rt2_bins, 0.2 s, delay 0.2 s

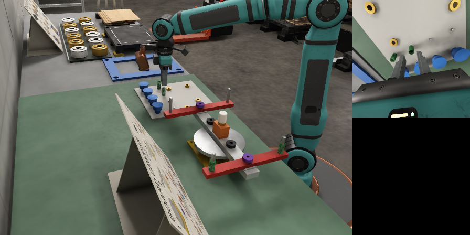R 531 -362 69, 0 0 -100, 22 98 0, 29. Base. Camera 942 716 632, -34 -77 -54, -92 38 4

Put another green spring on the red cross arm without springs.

0 127 128 111 128 128 128 188 128 128 128
